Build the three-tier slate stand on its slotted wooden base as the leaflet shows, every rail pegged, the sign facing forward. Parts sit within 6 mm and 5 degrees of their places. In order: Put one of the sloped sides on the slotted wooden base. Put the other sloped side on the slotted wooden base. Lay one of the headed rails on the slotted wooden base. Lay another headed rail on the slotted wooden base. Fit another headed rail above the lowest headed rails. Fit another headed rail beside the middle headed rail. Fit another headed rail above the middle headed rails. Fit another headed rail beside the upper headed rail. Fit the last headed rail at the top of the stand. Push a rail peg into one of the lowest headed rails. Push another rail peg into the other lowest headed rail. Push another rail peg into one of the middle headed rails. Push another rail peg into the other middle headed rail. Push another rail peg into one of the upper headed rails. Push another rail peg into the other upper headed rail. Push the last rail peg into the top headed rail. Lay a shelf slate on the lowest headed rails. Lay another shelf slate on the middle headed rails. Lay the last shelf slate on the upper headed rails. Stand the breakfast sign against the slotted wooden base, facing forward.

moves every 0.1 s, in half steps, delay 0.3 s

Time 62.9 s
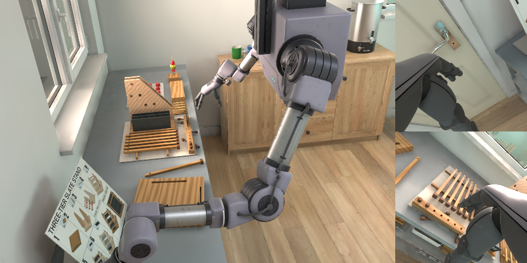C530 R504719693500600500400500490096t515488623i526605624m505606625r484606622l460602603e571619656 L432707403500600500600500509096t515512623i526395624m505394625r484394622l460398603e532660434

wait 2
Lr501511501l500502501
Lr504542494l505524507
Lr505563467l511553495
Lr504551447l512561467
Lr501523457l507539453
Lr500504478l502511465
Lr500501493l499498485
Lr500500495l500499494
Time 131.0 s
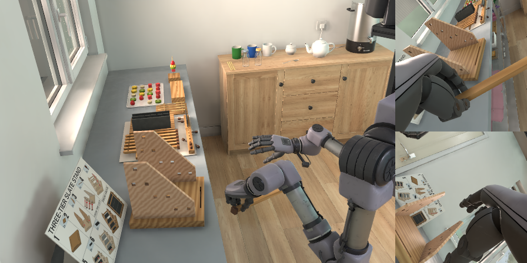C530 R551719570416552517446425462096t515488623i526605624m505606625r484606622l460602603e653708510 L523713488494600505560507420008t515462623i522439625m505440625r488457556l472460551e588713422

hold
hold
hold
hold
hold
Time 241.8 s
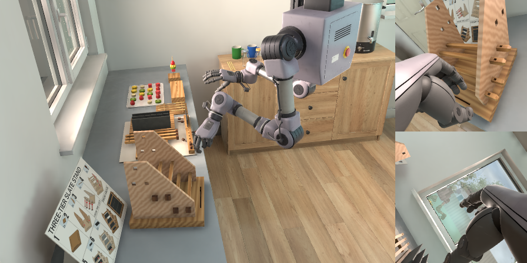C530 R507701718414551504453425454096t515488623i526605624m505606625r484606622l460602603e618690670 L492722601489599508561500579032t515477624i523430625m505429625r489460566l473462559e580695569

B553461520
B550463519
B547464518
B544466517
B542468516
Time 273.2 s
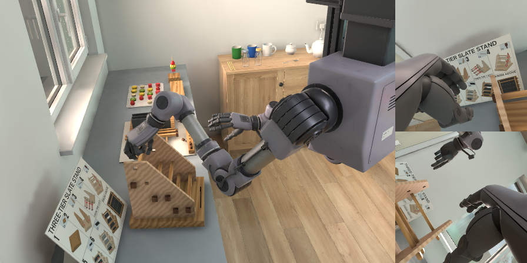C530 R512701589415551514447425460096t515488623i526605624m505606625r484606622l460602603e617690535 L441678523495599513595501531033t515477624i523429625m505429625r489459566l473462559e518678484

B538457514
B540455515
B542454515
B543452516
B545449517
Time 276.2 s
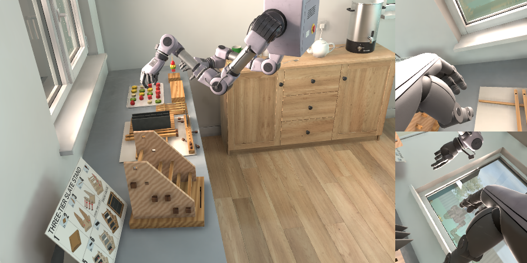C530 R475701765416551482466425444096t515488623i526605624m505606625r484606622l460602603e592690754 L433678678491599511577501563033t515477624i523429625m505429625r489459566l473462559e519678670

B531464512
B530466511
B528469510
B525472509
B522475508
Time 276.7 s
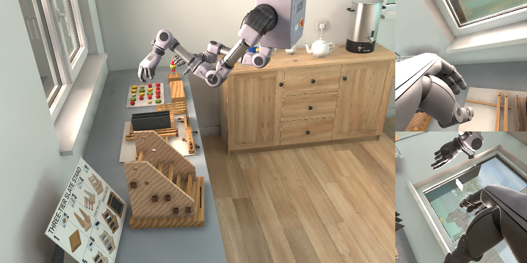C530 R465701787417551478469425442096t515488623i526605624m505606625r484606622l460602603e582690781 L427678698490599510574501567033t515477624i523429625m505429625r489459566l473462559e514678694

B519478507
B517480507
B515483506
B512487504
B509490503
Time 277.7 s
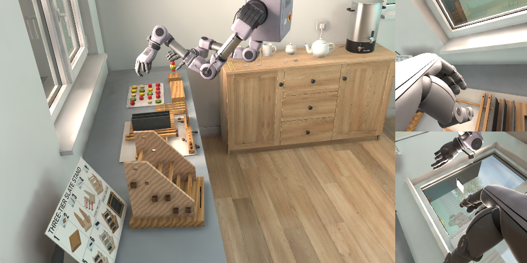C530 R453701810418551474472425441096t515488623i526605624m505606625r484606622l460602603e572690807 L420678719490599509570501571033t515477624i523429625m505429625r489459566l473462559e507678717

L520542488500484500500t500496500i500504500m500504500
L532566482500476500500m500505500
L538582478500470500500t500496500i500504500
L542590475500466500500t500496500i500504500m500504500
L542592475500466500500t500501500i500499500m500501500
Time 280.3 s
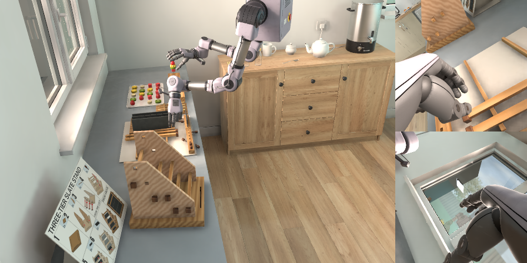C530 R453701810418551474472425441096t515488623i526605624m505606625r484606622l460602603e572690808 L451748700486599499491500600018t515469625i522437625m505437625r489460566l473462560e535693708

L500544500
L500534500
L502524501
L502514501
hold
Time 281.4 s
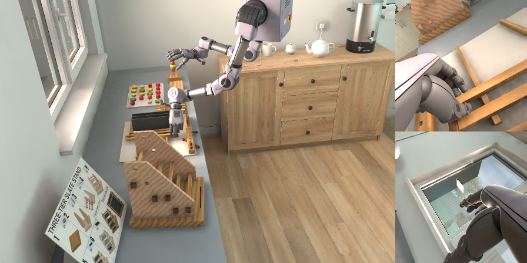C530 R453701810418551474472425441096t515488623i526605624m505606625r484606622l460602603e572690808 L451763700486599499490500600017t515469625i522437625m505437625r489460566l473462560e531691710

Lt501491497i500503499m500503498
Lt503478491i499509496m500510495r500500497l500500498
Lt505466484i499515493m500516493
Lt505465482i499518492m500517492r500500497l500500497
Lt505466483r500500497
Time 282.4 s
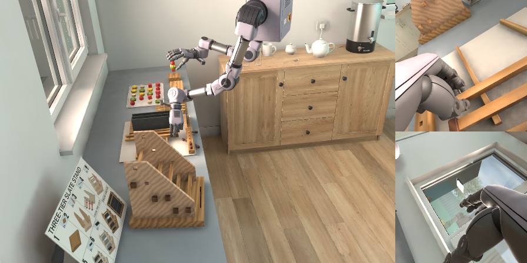C530 R453701810418551474472425441096t515488623i526605624m505606625r484606622l460602603e572690808 L451763700486599498490500600008t515463624i522440625m505440625r489460561l473462556e531691710

hold
hold
L500490500i498519492r500499499l500499498
L500472500
L498448499500502500500
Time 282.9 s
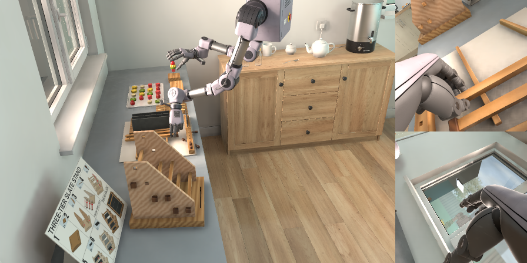C530 R453701810418551474472425441096t515488623i526605624m505606625r484606622l460602603e572690808 L451763700486599499490500600008t515463624i522440625m505440625r488459557l473462553e531691710

L497424497500504500500r500499499l500499499
L495406490500512500500
L493398480499524502500
L489396472499532502500
L488394470499536502500
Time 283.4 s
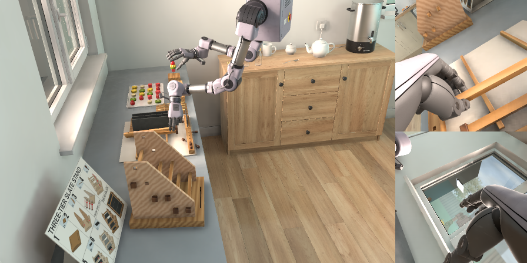C530 R453701810418551474472425441096t515488623i526605624m505606625r484606622l460602603e572690808 L451753700486599499492500600008t515463624i522440625m505440625r488458556l472461551e534692708

L488396470499536502500
L488396470499536502500
L486396469499536502500
L486396469499536502500
L488394470499536502500
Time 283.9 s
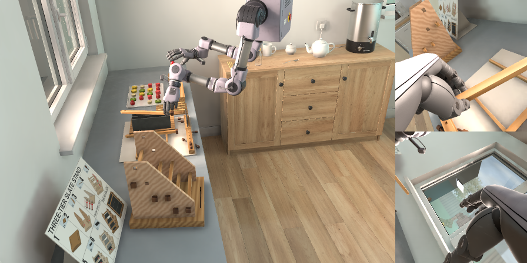C530 R453701810418551474472425441096t515488623i526605624m505606625r484606622l460602603e572690808 L448725693485599503519500598008t515463624i522440625m505440625r488457555l472460551e539694697

L489396468499536502500
L486396469499536502500
L486396469501536503500
L489410472501530503500
L493432480499522502500
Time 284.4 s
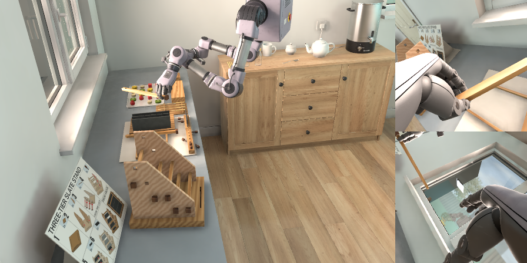C530 R453701810418551474472425441096t515488623i526605624m505606625r484606622l460602603e572690808 L445698685485599507550501586008t515463624i522440625m505440625r488457555l472460551e533689677

L495456490500516500500
hold
hold
hold
hold
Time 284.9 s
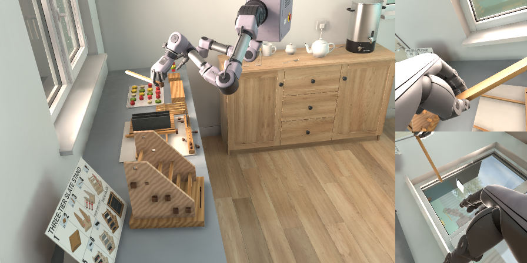C530 R453701810418551474472425441096t515488623i526605624m505606625r484606622l460602603e572690808 L443677679486598510571503571008t515463624i522440625m505440625r488457555l472460551e525668646

hold
B498503499
B495506498
B492509497
L501498498 B489512496
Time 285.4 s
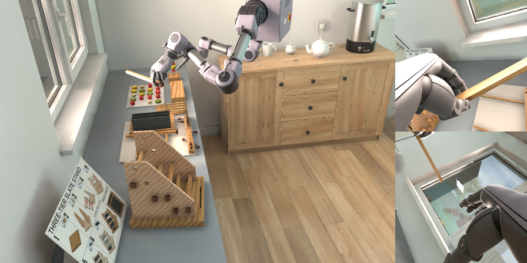C530 R453701810418551474472425441096t515488623i526605624m505606625r484606622l460602603e572690808 L443677679486598511571502571008t515463624i522440625m505440625r488457555l472460551e525666644

B486516495
Lt504468484 B484519494
B481522493
B479524492
B477527492
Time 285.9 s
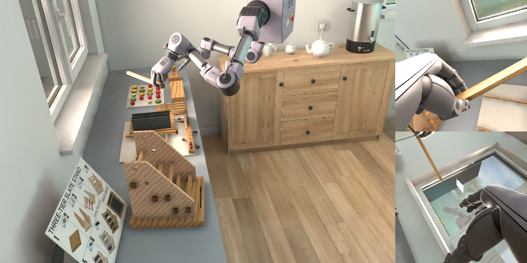C530 R457701804418551475471425441096t515488623i526605624m505606625r484606622l460602603e575690801 L444677674486598511572502570008t515463624i522440625m505440625r488457555l472460551e525666638

B474530491
B472532490
B470535489
B468537488
B466540487
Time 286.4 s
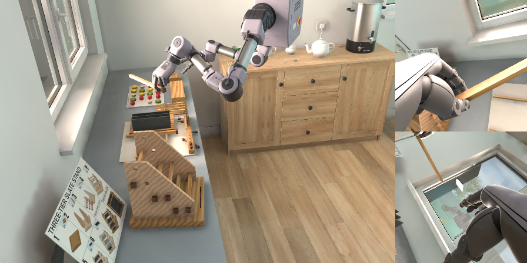C530 R464701790417551478469425442096t515488623i526605624m505606625r484606622l460602603e581690785 L447677660486598511574503567008t514463624i522440625m505440625r488457555l472460551e527666623

B464543486
B462545486
B459547485
B458549485
B456551484
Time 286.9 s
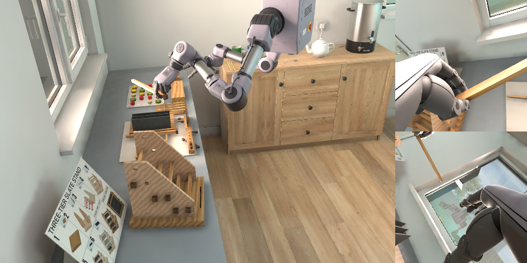C530 R473701770416551482466425444096t515488623i526605624m505606625r484606622l460602603e590690759 L451677640487598512577502564008t514463624i522440625m505440625r488457555l472460551e529666600

B456551484
L499500502502500501500 B454554483
B453556482
B452557482
B451558482
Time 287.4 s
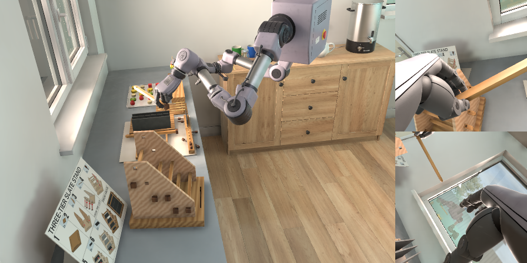C530 R484701743415551486463425446096t515488623i526605624m505606625r484606622l460602603e600690726 L454677615488598513580502559008t514463624i522440625m505440625r488457555l472460551e530666571

B451557482
B451558482
B451558481
B451558481
B450559481
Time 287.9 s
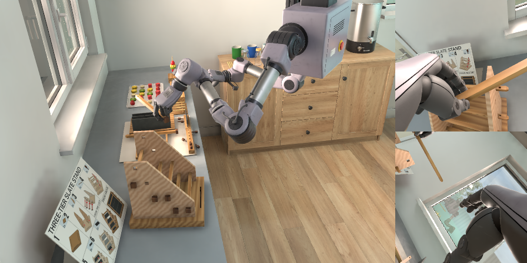C530 R495701711415551492459425448096t515488623i526605624m505606625r484606622l460602603e609690687 L456677585488598514584502554008t514463624i522440625m505440625r488457555l472460551e529665535

B449560481
B449560482
B450559482
B451559482
B451558481
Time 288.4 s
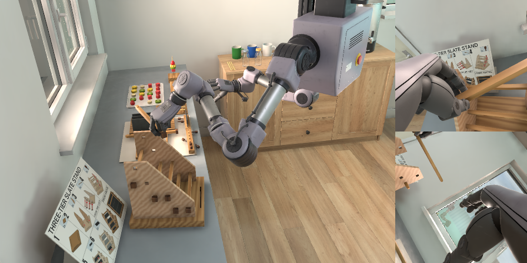C530 R503701678414551498456425451096t515488623i526605624m505606625r484606622l460602603e616690646 L456677555489598515588502548008t514463624i522440625m505440625r488457555l472460551e525665501

B453556482
B453555482
B454554483
B455552484
B457550484
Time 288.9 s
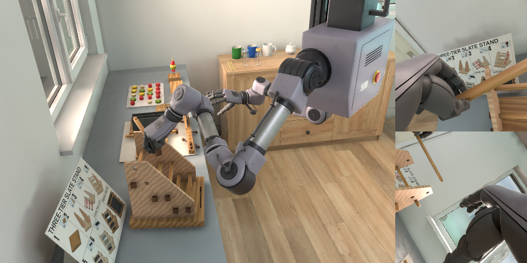C530 R509701648414551503453425454096t515488623i526605624m505606625r484606622l460602603e619690605 L454677529490598515591502542008t514463624i522440625m505440625r488457555l472460551e519665466

Lt506468484i498520491 B459549484
B460548485
B461546486
B462544486
B464541487
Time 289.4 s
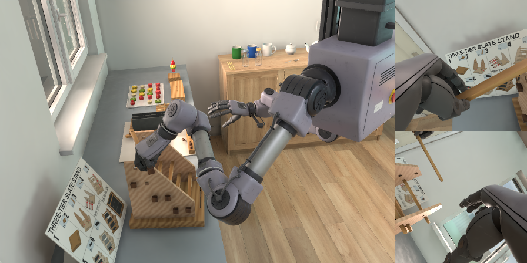C530 R513701616415551509450425457096t515488623i526605624m505606625r484606622l460602603e620690569 L450677500491598516593502536008t514463624i522440625m505440625r488457555l472460551e511665436

B467538488
B470536489
B472533489
B474530490
B476527491
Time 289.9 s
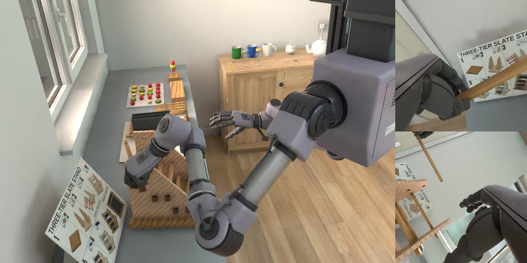C530 R514701591415551513448425460096t515488623i526605624m505606625r484606622l460602603e619690538 L446677478492598516595502532008t515463624i522440625m505441625r488457555l472460551e504665411

B478526492
B481522493
B483519494
B486516495
B489513496
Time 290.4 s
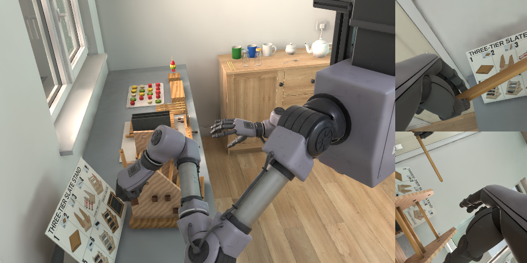C530 R514701574416551516447425461096t515488623i526605624m505606625r484606622l460602603e618690517 L443677464493598517596502528008t515463624i522440625m505441625r488457555l472460551e498665395

B491510497
B494507498
B497504499
hold
Lt504468485
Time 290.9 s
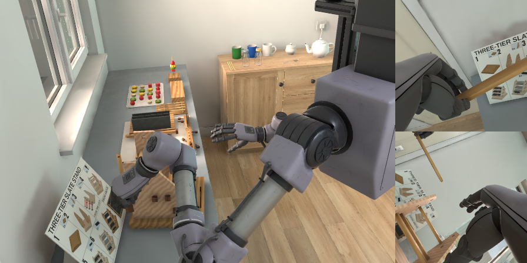C530 R514701566416551517446425462096t515488623i526605624m505606625r484606622l460602603e617690506 L441677457493598517596502527008t515463624i522440625m505441625r488457555l472460551e495665386

hold
hold
hold
L500522500500504500500
L497548501500510500500
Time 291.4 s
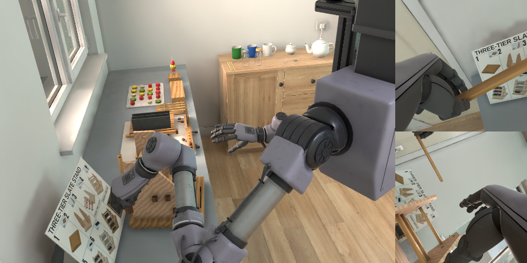C530 R514701566416551518446425462096t515488623i526605624m505606625r484606622l460602603e616690505 L441677457493598517596502527008t514463624i522441625m505441625r488457555l472460551e494665385

L496574500499516502500
L496590500501518503500
L497600501501520503500
L496602500501520503500
L496600500501520503500
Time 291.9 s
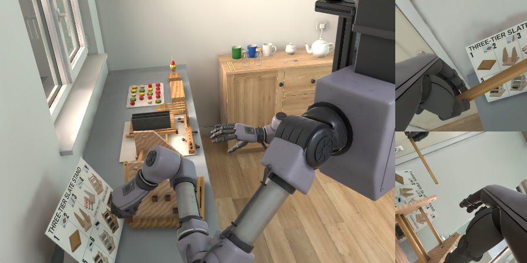C530 R514701566416551518446425462096t515488623i526605624m505606625r484606622l460602603e616690505 L440688457494598517598503519008t514464624i522441625m505441625r488457555l472460551e498667382

L496598500501520503500
L497576501502516501500
L497552501502510501500
L498528499499506502500
hold
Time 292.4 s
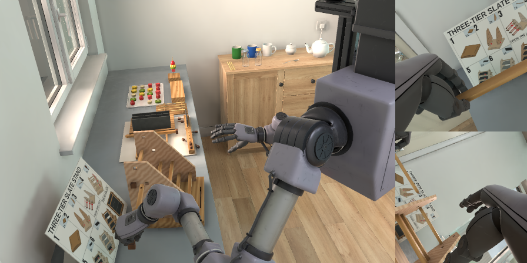C530 R514701566416551518446425462096t515488623i526605624m505606625r484606622l460602603e616690505 L439714457496598518600504501008t514464624i522441625m505441625r488457555l472460551e512676381

hold
hold
L499498513501498498500
L501498526
L500498534501498498500
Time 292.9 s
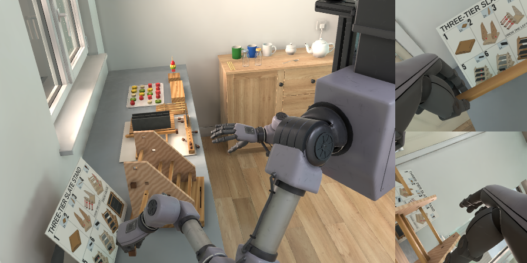C530 R514701566416551518446425462096t515488623i526605624m505606625r484606622l460602603e616690505 L439719457496598518600505497008t514464624i522441625m505441625r488457555l472460551e515678381

L500498532498498499500
L501498530498498499500
L502500529
L500500517500498500500
hold
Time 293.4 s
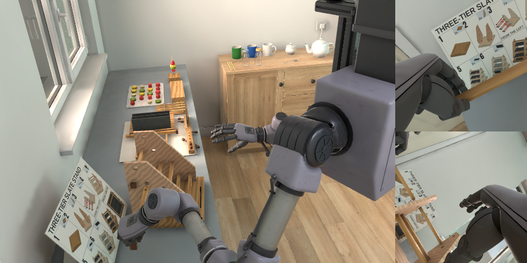C530 R514701566416551518446425462096t515488623i526605624m505606625r484606622l460602603e616690505 L439719464497598517600503499008t514464624i522441625m505441625r488457555l472460551e517683391

hold
hold
L501500509t506467484
L500500517
L500500522
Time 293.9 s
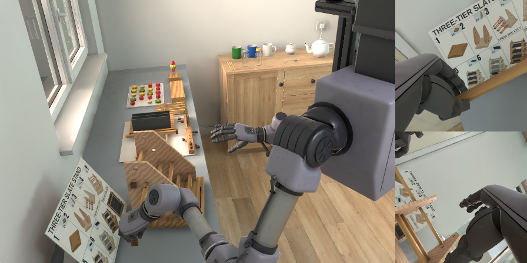C530 R514701566416551518446425462096t515488623i526605624m505606625r484606622l460602603e616690505 L439719467497599517600503500008t514464624i522441625m505441625r488457555l472460551e518686397

L499500519
hold
L500498506502502501500
hold
hold
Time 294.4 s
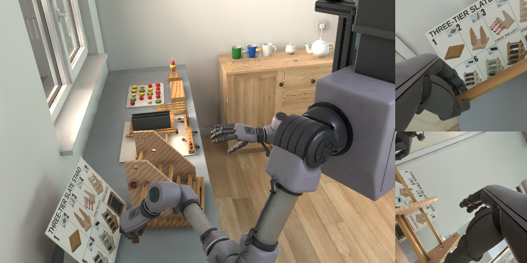C530 R514701566416551518446425462096t515488623i526605624m505606625r484606622l460602603e616690505 L439719470497599516600503500008t514464624i522441625m505441625r488457555l472460551e519688402

L500498500
L500498496
L499498491
L500500489
L499500491
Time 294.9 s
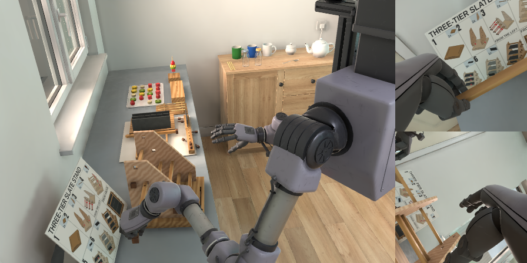C530 R514701566416551518446425462096t515488623i526605624m505606625r484606622l460602603e616690505 L439719470497599517600503499008t515464624i522441625m505441625r488457555l472460551e519688401

hold
hold
hold
L501500498500502500500
L500500496
L500500496500502500500
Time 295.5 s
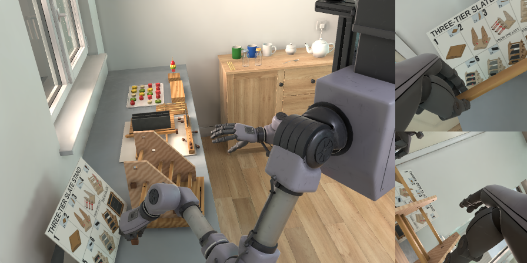C530 R514701566416551518446425462096t515488623i526605624m505606625r484606622l460602603e616690505 L439719468497598517600503499008t515464624i522441625m505441625r488457555l472460551e518687398

hold
hold
L501500509
L502500518500502500500
L500500522
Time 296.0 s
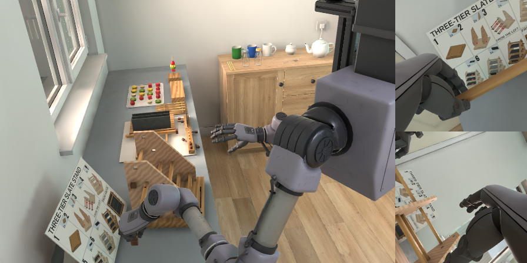C530 R514701566416551518446425462096t515488623i526605624m505606625r484606622l460602603e616690505 L439719468497598517600503498008t515464624i522441625m505441625r488457555l472460551e518686397

L500498517
L501500509
hold
L500500500
hold
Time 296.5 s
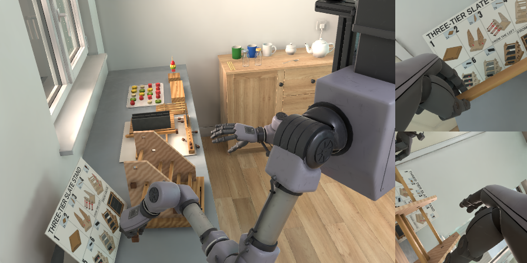C530 R514701566416551518446425462096t515488623i526605624m505606625r484606622l460602603e616690505 L439719471497599517600503497008t515464624i522441625m505441625r488457555l472460551e519688402

L500498504
L499500525
L500500549
L501500575
L501500592
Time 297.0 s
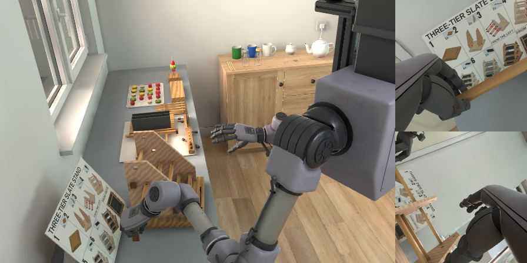C530 R514701566416551518446425462096t515488623i526605624m505606625r484606622l460602603e616690505 L439719472497599517600503497008t515464624i522441625m505441625r488457555l472460551e519688402

L499500598
L501500599
L501500597t505467484i498520491m500515493
L502500595
L501498597500500500500
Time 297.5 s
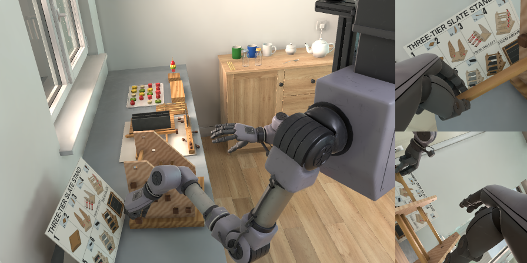C530 R514701566416551518446425462096t515488623i526605624m505606625r484606622l460602603e616690505 L439719494498599517600503497008t515464624i522441625m505441625r488457555l472460551e522691427

L501498592
L500500577
L500500556
L499500530
hold
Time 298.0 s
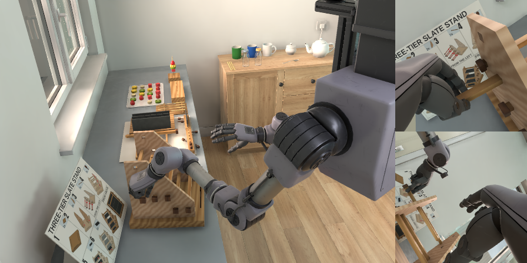C530 R514701566416551518446425462096t515488623i526605624m505606625r484606622l460602603e616690505 L439719519498599516600503497008t515464624i522441625m505441625r488457555l472460551e523685452

hold
hold
L500500500
hold
hold
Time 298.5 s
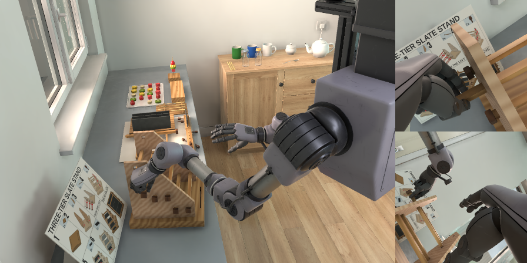C530 R514701566416551518446425462096t515488623i526605624m505606625r484606622l460602603e616690505 L439719525498599517600503497008t515464624i522441625m505441625r488457555l472460551e523681458

L500500500500498500500
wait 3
L500500506
L499500513
L500500517
L500500517
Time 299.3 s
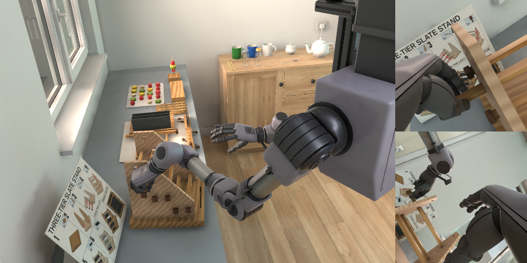C530 R514701566416551518446425462096t515488623i526605624m505606625r484606622l460602603e616690505 L439719525498599517600503497008t515464624i522441625m505441625r488457555l472460551e523681459

L502500518
L502500518
L500500511
hold
hold
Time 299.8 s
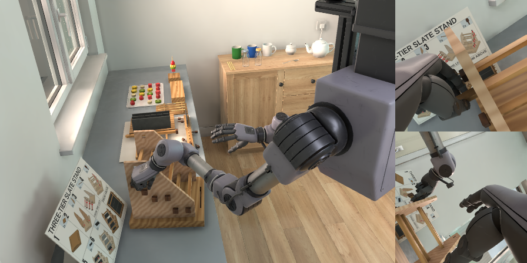C530 R514701566416551518446425462096t515488623i526605624m505606625r484606622l460602603e616690505 L439719529497599516600503497008t514464624i522441625m505441625r488457555l472460551e523679462

hold
Lt503475489i499515493m500511495
Lt501491497i500505498m500504498
Lt500501500i500499500m500499500
hold
Li500499500m500499500
Lt500500499m500499500
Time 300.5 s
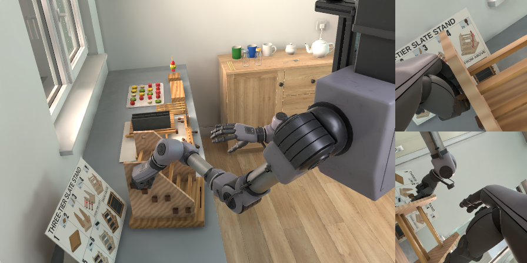C530 R514701566416551518446425462096t515488623i526605624m505606625r484606622l460602603e616690505 L439719530498599517600503498009t514465624i522440625m505441625r488457555l472460551e522679463

Lt500502500i500497500m500497500
Lt500508500i501493500m500493500r500501503l500501502
Lt501511500i501490500m500491500r500502506l501502505
Lr500503507l501503506
Lt500504500i500497500m500497500r500501506l500501505
Lt500501500r500500505l500500504
hold
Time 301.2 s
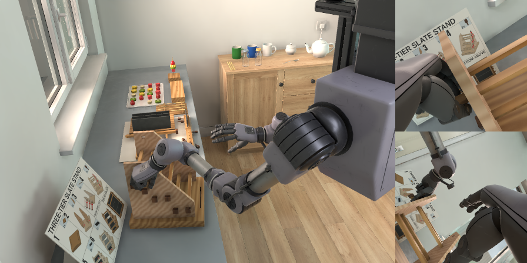C530 R514701566416551518446425462096t515488623i526605624m505606625r484606622l460602603e616690505 L439719530498599517600503498025t515473624i522433625m505433625r488459558l473461553e522679463

Lr500500502
L500500496
L500500478498500499500
L500500460497500497500
L502502445495498496500
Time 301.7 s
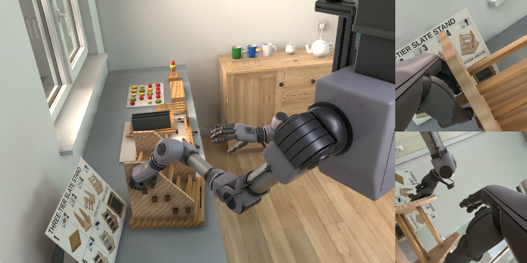C530 R514701566416551518446425462096t515488623i526605624m505606625r484606622l460602603e616690505 L439719530498599517600503498032t515477624i523430625m505430625r489460566l473462559e522679463

L505500442495498496500
L521500461
L535500488
L528502515
L513500533
